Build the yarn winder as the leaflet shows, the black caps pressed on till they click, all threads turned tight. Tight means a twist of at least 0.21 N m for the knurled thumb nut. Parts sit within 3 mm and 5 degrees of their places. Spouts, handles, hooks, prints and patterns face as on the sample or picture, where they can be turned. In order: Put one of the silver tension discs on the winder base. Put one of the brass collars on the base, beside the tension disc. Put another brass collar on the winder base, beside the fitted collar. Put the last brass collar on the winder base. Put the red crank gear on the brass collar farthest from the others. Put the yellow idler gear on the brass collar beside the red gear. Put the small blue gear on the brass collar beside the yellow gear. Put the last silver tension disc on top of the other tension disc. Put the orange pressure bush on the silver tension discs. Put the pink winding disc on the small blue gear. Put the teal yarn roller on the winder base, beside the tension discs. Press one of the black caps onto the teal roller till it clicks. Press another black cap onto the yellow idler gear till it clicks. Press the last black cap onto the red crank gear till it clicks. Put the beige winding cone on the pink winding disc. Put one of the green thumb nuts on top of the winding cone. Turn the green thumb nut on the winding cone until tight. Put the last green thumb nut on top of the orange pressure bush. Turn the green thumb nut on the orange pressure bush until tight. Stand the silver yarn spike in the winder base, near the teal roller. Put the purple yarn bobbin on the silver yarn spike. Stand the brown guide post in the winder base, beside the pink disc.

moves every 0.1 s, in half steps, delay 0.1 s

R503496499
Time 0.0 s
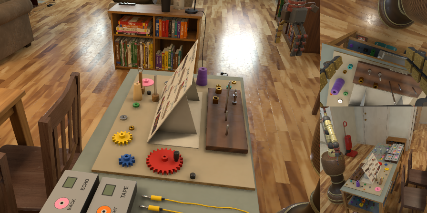C533 R632625555500600499520499402132e687490495

B503496500
B509487500
B518474500
R495502504 B527462500
B533454500
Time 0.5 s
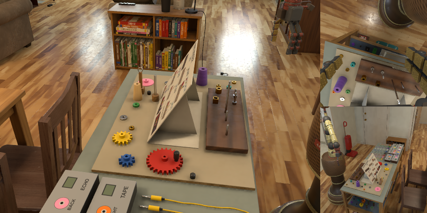C533 R627624560500600500520500402132e683490499

B535451500
B533453500
B528459500
B521470500
B511483500
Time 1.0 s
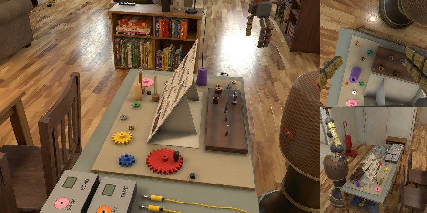C533 R605625580501600499520499402132e662490518

hold
hold
hold
hold
hold
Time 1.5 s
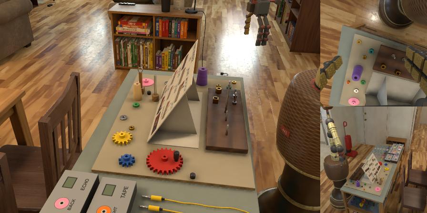C533 R605624581500600500520500402132e659490521

hold
hold
hold
R480508503500502500500
R453522510500506500485
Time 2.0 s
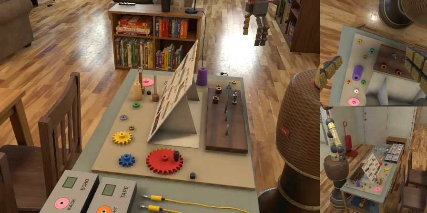C533 R603625582500600499519499402132e657491523

R420540519498510499500
R401548524499512502468
R391554526499514502500
R390554523501514503460
R390554523501514503462
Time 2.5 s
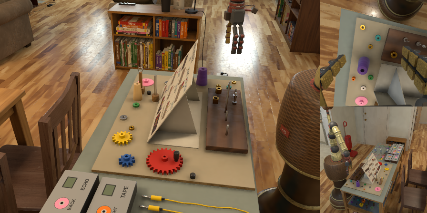C533 R578638588501600498508498400112e636499539

R390554523502514504460
R389554525502514504462
R390554523501514503460
R390554520501514503463
R389554517502512504471
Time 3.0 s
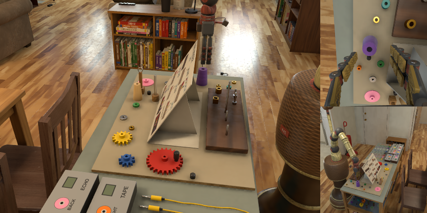C533 R552651593502600498497498400070e618511548

R388554515502512504500
R389556513501512503500
R390558507501514503500
R394560504502514504500
R412558496502512504500
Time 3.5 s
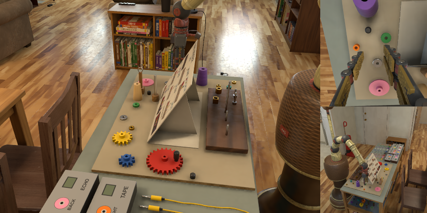C533 R523667596502600499486499401046e596531555

R434550495501508503500
R465528494501504503500
R488508498
R500496500
hold
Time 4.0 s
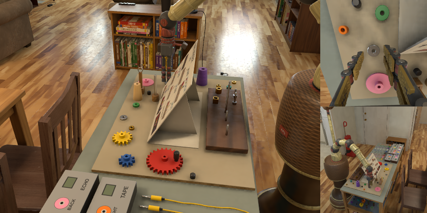C533 R511676596501600499481499402046e586545556

R501496498
hold
R501496498
hold
R505494499
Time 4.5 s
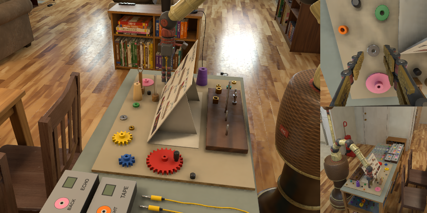C533 R511677596500600499481499402046e586545556

R505492499
hold
hold
hold
R503512499
R504528498
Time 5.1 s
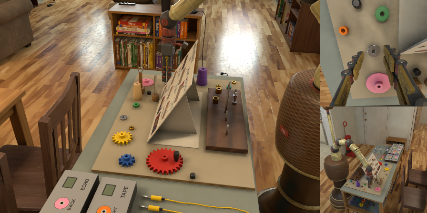C533 R511676596500600499481499402046e586544556

R504534498
R501524498
R501510498
hold
R504498498502502501490
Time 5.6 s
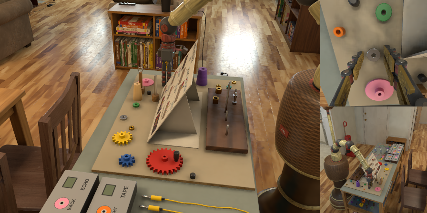C533 R511683596500600499481499402046e584548557

R503496499500502500490
R503498499500500500480
hold
hold
hold
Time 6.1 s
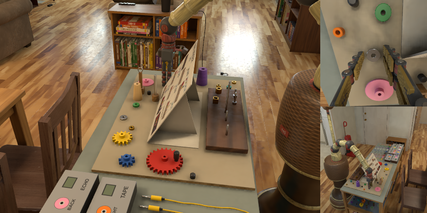C533 R511683596500600499480499402037e584548557

hold
hold
hold
R504496498500500500493
R504496498500500500504
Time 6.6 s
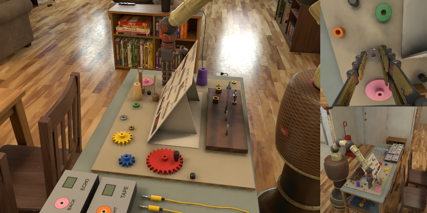C533 R511683596500600499480499402030e584548557

hold
R501496498
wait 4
R510468499
R522438498
R554410498501500503500
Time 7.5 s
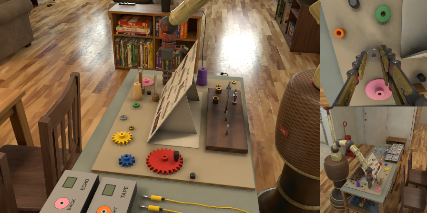C533 R513678596500600500480500402030e587544556

R589408498
R612412497501498503500
R620422495
R626438489500498500500
R626452477498498499500
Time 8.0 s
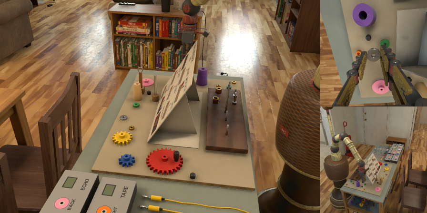C533 R536659595497600500481500402030e603524552

R622468452
R610480424
R592490398
R578496383
R568502376498500496500
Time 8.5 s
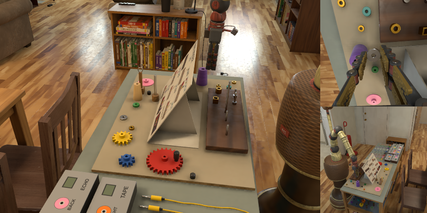C533 R565654575497600501482500402030e625505538

R563502373498502496500
R562506372498502496500
R560508375498502496500
R553516390
R541520413
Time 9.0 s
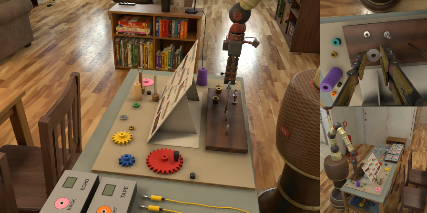C533 R579656547499600501481500402030e633500526

R525518448497500498500
R510508478
hold
hold
R502498501
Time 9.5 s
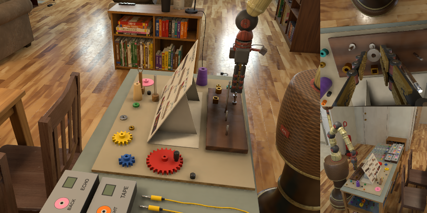C533 R583659538500600499481499402030e634500522

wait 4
R502498501
hold
hold
hold
R504506500
R505516503
R505522503
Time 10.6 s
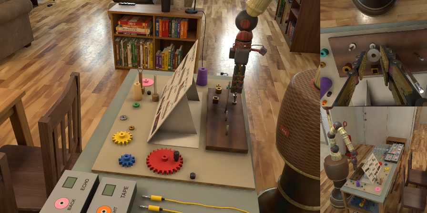C533 R583660538500600499481499402030e633501522

R503526502
R503540499
R503552499
R503548499
R501532498502500501512
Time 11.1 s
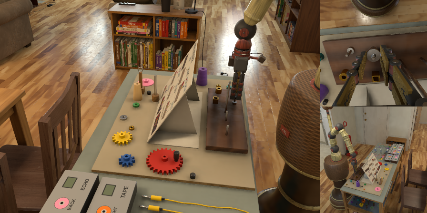C533 R584671538501600499481499402030e624507526

R503512499
hold
R503498499
hold
hold
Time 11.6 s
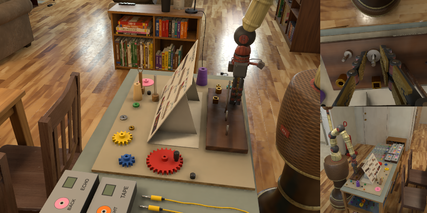C533 R584674538500600500481500402031e622509526

hold
hold
hold
hold
R501470498
R498440499
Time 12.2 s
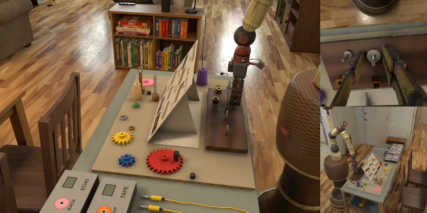C533 R584674538500600500481500402042e622509526

R500418504
R504420516499502497500
R512442553498502492500
R516470594497500489496
R520502622497500485500
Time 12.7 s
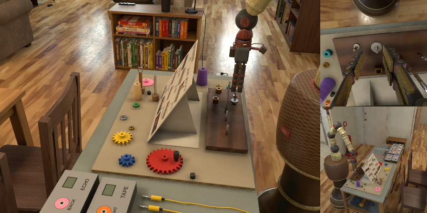C533 R584658542502600499480500402042e634500524

R523524633498500483494
R527538635498500483500
R528542633500500484500
R530544630500500484500
R529548622500498484500
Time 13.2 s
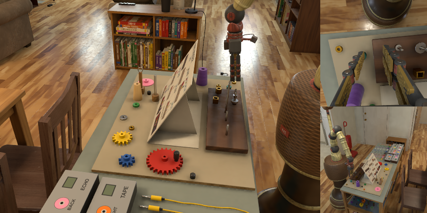C533 R590664578516599495480498402040e624511548

R526550604501498487500
R518548582501500489500
R512532548
R505514519
R503500502
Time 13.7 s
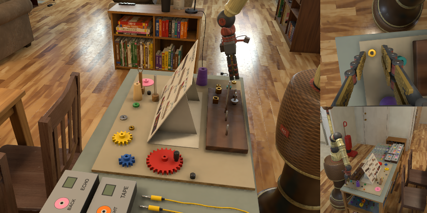C533 R594675598525597493479498402036e618521562

hold
hold
hold
R502516501500498500500
R503532499
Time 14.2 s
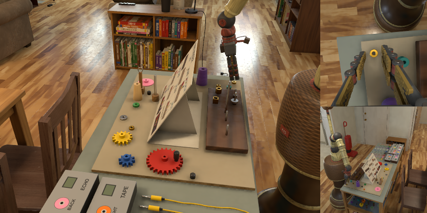C533 R594675599525597494480499402036e618522562

R502538497
R501526498
R501512498
hold
R503504499501500498480
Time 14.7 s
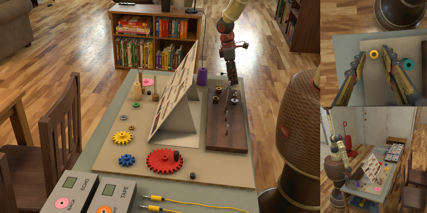C533 R594682599525597494481499402036e616526564

R503504499501500498500
hold
hold
hold
hold
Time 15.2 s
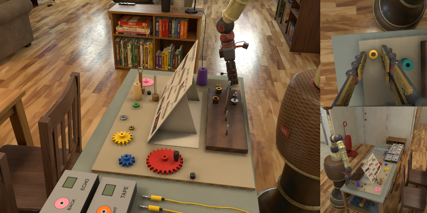C533 R594682598525597493481498402030e615526564

hold
R505502503503502499493
hold
hold
hold
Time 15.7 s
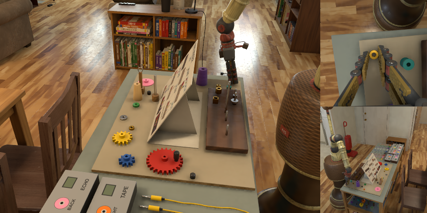C533 R594682599525597494480499402020e616526565

R499474493501498498500
R495444481
R484416452502494501500
R477410420500488500500
R470412400500486500500
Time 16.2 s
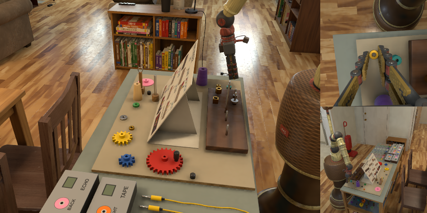C533 R592671593525597496483500401020e618519558

R466420393498484499500
R466428391497484501500
R464430390496484500500
R466432386496484500500
R466432386498484499500
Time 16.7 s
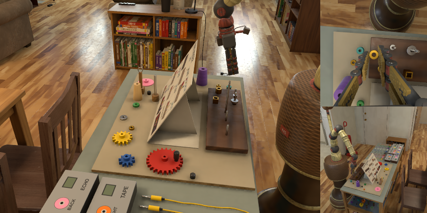C533 R583652566526597499498500400020e624506536

R464432385497484501500
R463434382497484501500
R464442381496484500500
R467452380497484498500
R472474392497486498500
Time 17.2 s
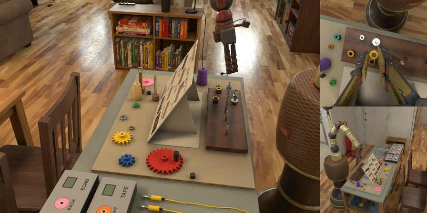C533 R574637536526597503512500401020e630498520

R477494411497490501500
R487504446497494501500
R494502478
R499500497
hold
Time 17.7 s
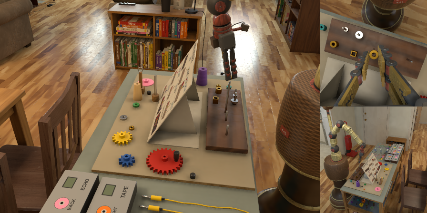C533 R570636521526597504519499402020e629498513

hold
hold
R503508502
R505520503
R505534503
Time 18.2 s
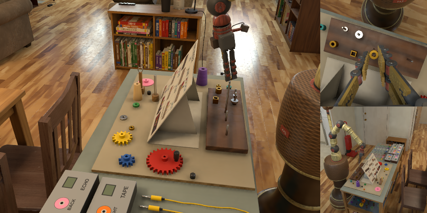C533 R570637521526597504519499402020e628498513

R502544501
R502564501
R503580499
R503588499
R503588499
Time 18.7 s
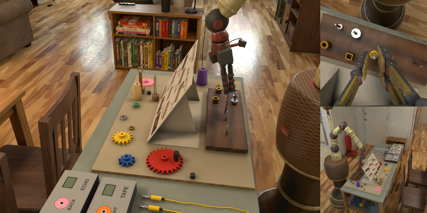C533 R570653521526596504519499402020e619504514

R502588501
R502582501
R504566500
R503542499499498502512
R503520499
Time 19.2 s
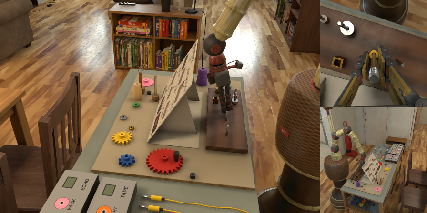C533 R570675521526596504519499402020e604517515

hold
hold
hold
hold
hold
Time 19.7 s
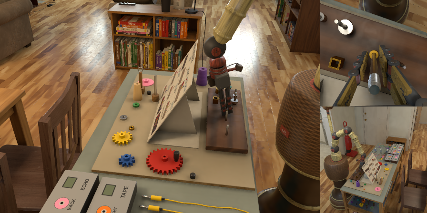C533 R570675521526597504520499402032e603517515

hold
hold
hold
R500470500
R500436500
R500396500
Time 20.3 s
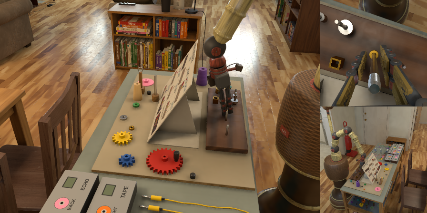C533 R570672521526597504520499402032e607514515

R504374500500502500500
R502362501
R501368503
R499392511500500500500
R499424527500502500500
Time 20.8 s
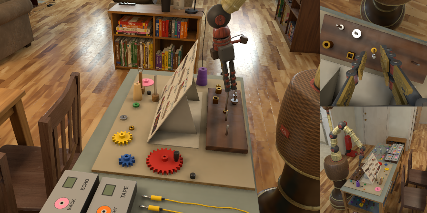C533 R570641522525597504519499402032e627499514

R500466564500504504500
R502504602500506509503
R508538624499508511500
R510558623498506512500
R512572620499506513500
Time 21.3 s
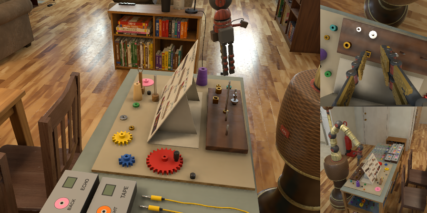C533 R570640542518598501514498401032e629500523

R513576615501506514503
R514578614502506513500
R515578612502504513500
R514582609502504513500e466546580
R514584605504506514500e468550581
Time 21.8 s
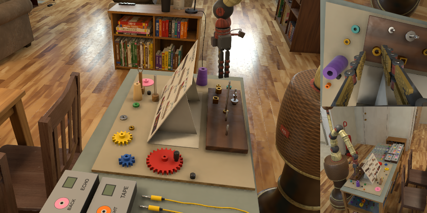C533 R572658569509600499510498401036e623507537

R512578588503504511500e472552574
R511568566502504508500e477548561
R506540538503502506500e486530536
R504516514
R502500501
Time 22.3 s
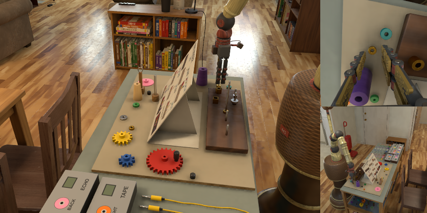C533 R574676589500600499506499400036e617518554

hold
hold
hold
R503516499
R503532499
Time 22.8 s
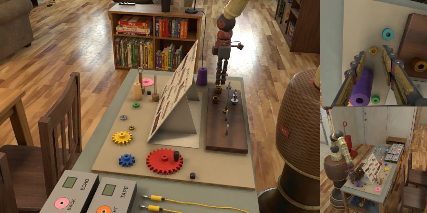C533 R574676589500600500507500400036e617518554

R504536498
R503524499
R504512498
hold
hold
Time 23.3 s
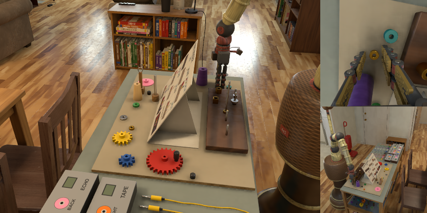C533 R574683589500600500506500400036e614522557

R504502498500500500480
hold
hold
hold
hold
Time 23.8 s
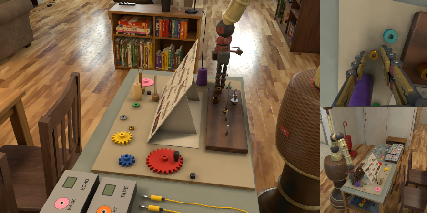C533 R574683589500600500506500400026e614523557

hold
hold
R502500497500500500494
hold
hold
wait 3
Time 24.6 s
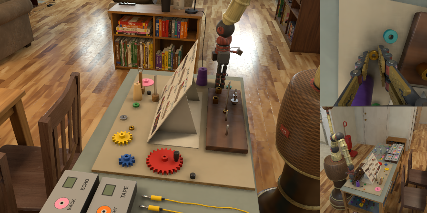C533 R575683589500600499506499400020e614523557

hold
R499472493
R496446484
R483422453
R475420419
R466430393
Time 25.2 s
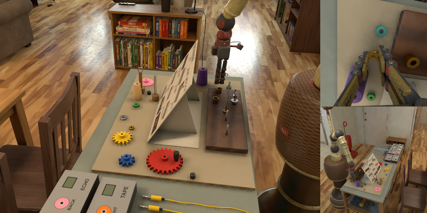C533 R572673583500600500506500400020e617517551

R464448381500502500500
R463466375
R465476372497502501500
R468482371
R471486369
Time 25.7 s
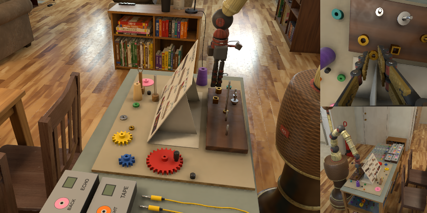C533 R562662550500600501505501400020e618507529

R477486367
R488488364
R509492367497498501500
R533496374497496501500
R551504398
